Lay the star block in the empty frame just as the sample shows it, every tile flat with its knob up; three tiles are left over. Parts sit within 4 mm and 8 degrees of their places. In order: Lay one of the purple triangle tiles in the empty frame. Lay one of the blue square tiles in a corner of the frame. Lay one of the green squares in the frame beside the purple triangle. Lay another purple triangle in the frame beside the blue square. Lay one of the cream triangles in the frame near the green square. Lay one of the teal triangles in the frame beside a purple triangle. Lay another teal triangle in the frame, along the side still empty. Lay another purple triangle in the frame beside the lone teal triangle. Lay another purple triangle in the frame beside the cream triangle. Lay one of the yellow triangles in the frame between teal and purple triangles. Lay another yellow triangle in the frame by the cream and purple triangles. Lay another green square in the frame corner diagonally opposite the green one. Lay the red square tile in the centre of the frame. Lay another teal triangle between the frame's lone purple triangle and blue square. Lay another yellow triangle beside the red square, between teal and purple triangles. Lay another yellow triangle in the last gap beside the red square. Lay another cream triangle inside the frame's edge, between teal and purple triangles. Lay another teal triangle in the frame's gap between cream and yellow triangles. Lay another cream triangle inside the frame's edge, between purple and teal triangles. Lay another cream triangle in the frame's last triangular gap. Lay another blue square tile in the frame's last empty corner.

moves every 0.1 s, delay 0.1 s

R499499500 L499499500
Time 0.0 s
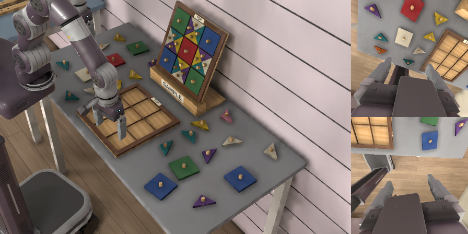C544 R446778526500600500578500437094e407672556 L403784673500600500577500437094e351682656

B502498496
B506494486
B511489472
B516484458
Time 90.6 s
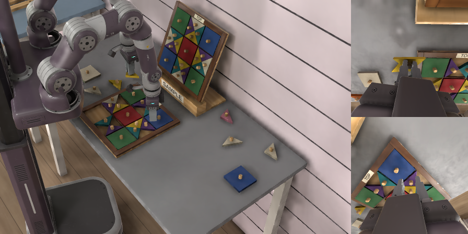C544 R478830593500600501504501400032e459706585 L451830668500600501546501411012e428707661

R510500445499507500500 L492499471499501500500
R509500445499507500500 L494499470
R510499446499507500500 L494500470
R510499445499507500500 L494500471
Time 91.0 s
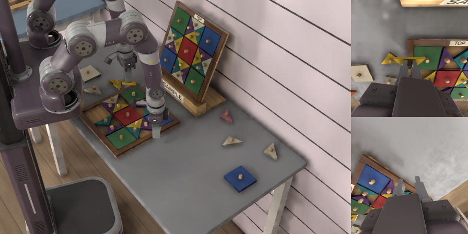C544 R482830573500600500495500400032e465705568 L449830656500600500545500411012e428705652

R510500445499507500500 L493499471
R509500446499507499500 L493499471
R509499446499507499500 L493499471500501500500
R509499445499507500500 L494499471
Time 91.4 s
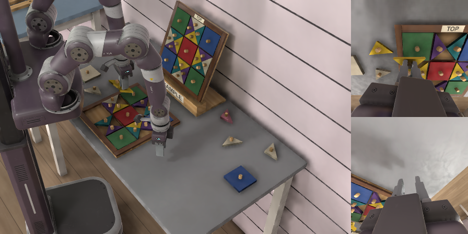C544 R487830547500600501484501401032e467705550 L446830642500600500545500411012e428705643

R509499445499507500500 L494500470
R509499446499507500500 L494500471
R509500446499507500500 L493499471
R510499445499507500500 L493499471
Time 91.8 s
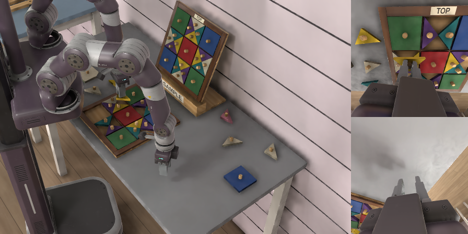C544 R491830527500600501475501403032e467707533 L444830630500600501544501410012e427705632

R509499446499507500500 L494500471
R509499446498507500500 L494500471
R509499446498507500500 L494499471
R509499446499508500500 L494499471
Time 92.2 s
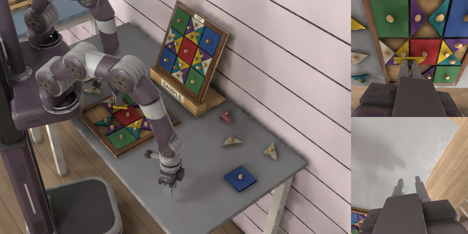C544 R496830500500600501463501407032e465712519 L441830616500600501544501410012e425705623

R509499448499507499500 L494500472
R508499449499507499500 L494502473499501500500
R507502458499506500500e497512487 L495507477e492510486
R505504469499504500500 L496512483
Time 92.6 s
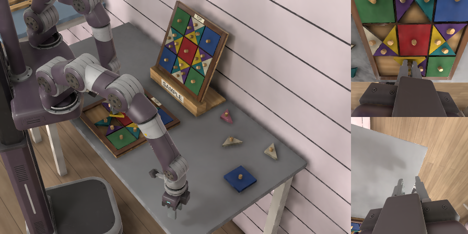C544 R500830478500600501454501411032e463720508 L439831603500600500544500410012e423705614

R503505483 L498512491
R501504493 L499510497
L499506500
hold
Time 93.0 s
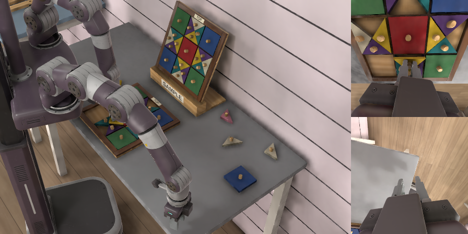C544 R502833472500600500452500412032e463726503 L439836600500600500544500410012e422711610

R498499501
hold
R499499500500501500500
hold
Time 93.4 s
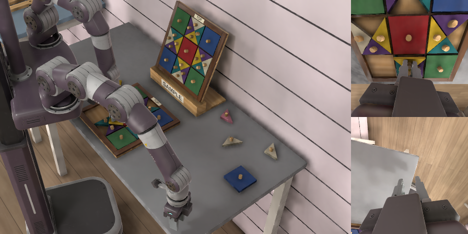C544 R502833472500600500452500412032e463726503 L439836600500600500544500410012e422711610

R499499501
L499499502
hold
hold
hold
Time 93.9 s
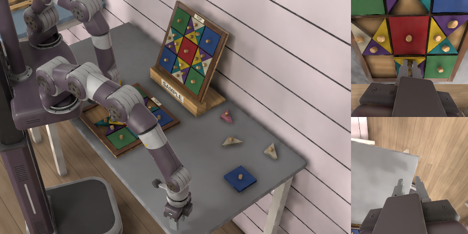C544 R502833472500600500451500413032e463726503 L439836600500600500544500410012e422711610

L499501500
L499503499
L499505499
L499506500
L498506501
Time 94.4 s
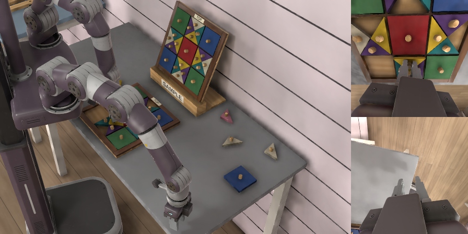C544 R502833472500600500451500413032e463726503 L439837599500600500544500410012e423713610

L498506501
L499505501
L499503501
hold
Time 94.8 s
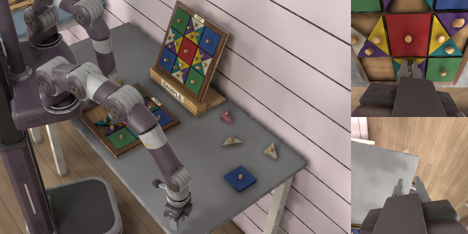C544 R502833472500600500451500413032e463726503 L439840600500600500544500410012e423715609

hold
L499500500500500500519
hold
hold
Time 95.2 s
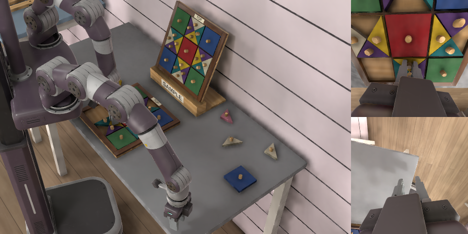C544 R502833472500600500451500413032e463726503 L439841600500600500544500410030e424716609

L499499501
L499495501
L499488501
L499481504
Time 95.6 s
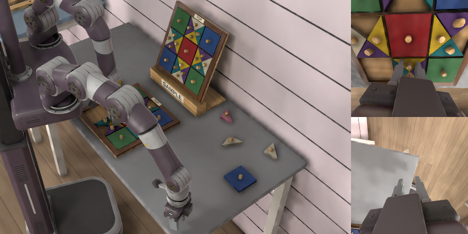C544 R502833472500600500451500413032e463726503 L439840600500600500544500410031e423715609

L500475511
L502478522
L503486535
L504494544500501500500
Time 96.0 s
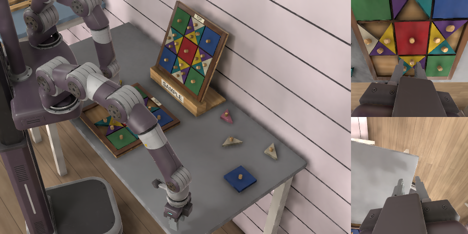C544 R502833472500600500451500413032e463726503 L439831604500600499544499410031e422706614

L505498549
L505499551501501500500
L504500552
L505500552501501500500
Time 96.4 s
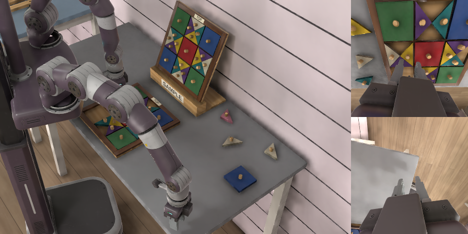C544 R502833472500600500451500413032e463726503 L442829625500600499542499409031e425704629

L505500552
L505500552
L505500552501501500500
L506500553
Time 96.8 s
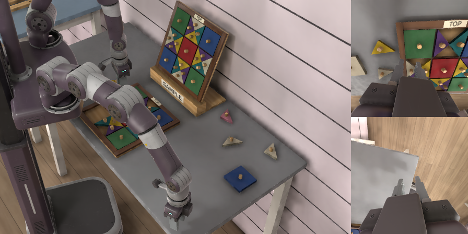C544 R502833472500600500451500413032e463726503 L444829647500600499542499409031e426704646

L506500552501501500500
L505500550
L505500545501501499500
L503500534
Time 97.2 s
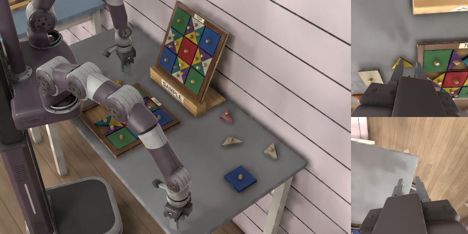C544 R502833472500600500451500413032e463726503 L447829669500600499540499408031e425706661

L501500520
L500499510
hold
hold
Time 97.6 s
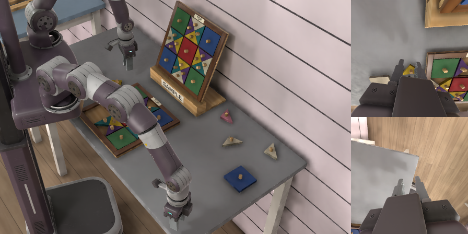C544 R502833472500600500451500413032e463726503 L448829679500600500540499408031e424707668

L499500501
hold
hold
hold
B500497505
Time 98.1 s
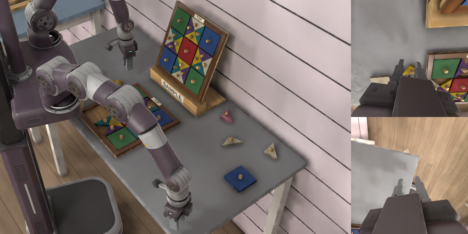C544 R502833472500600500451500413032e463726503 L448829679500600500540500408031e424707668

B499491514
B498485524
B497479533
B496474543
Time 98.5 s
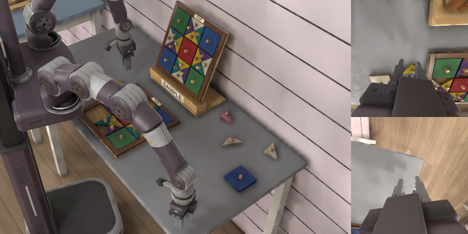C544 R507833474500600500455500411032e467726503 L445830679500600500543500410031e422707666

B496468552
B496464558
B496459565
B496456570
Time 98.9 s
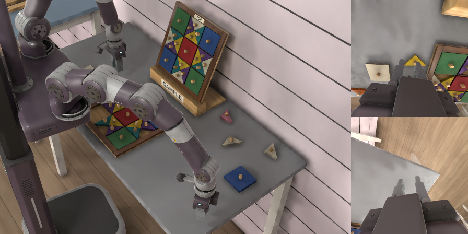C544 R526833482500600500469500405032e483726505 L434829675500600500556500417031e413707660

B496454575
B495451579
B495451579
B496450581
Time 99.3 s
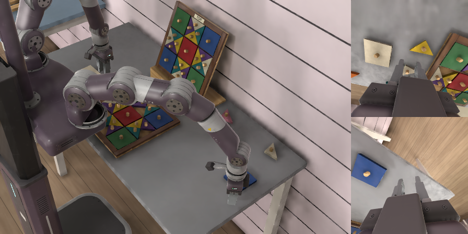C544 R552833500500600500490500400032e505726512 L420829668500600500573500432031e403707648

B496451580
B496452578
B496454574
B495456570
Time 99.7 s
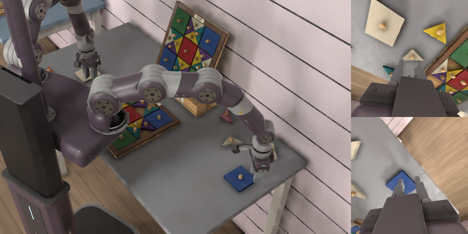C544 R575833525500600500514500401032e526726526 L406829656500600500587500451031e395707633

B495461563
B496465557
B497469549
B497475541
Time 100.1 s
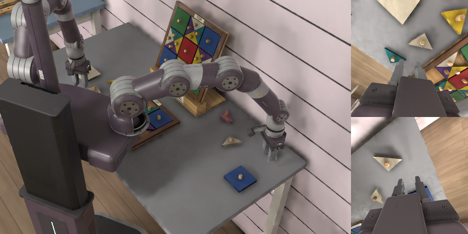C544 R588833546500600500532500405032e540726540 L398829645500600500595500468031e391707619

B498481532
B498487521
B499493511
hold
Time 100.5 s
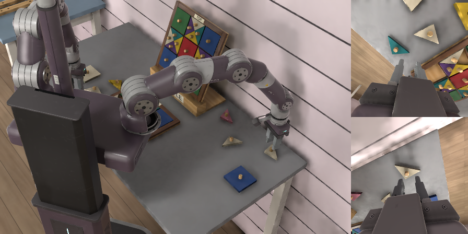C544 R594833562500600500543500410032e546726548 L394829638500600500598500479031e390707612

hold
hold
hold
hold
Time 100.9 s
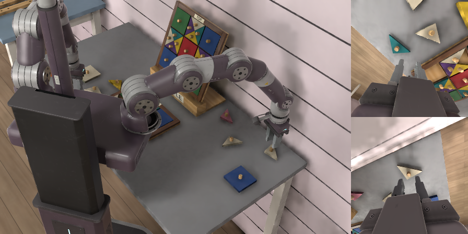C544 R594833563500600500543500410032e547726549 L394830638500600500598500480031e390707612

L502499501
L506500504500502500500
L516500512500504500500
L527500519500506500500
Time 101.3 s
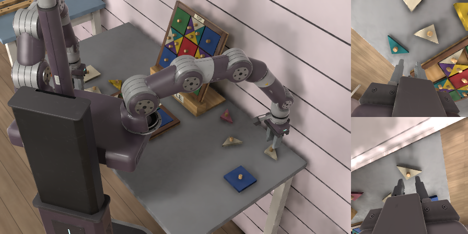C544 R595833562500600500543500410032e547726549 L395829639500600500598500479031e391707612

L535500524500507500500
L540500527500509499500
L542500529500509499500
L542500529500509499500
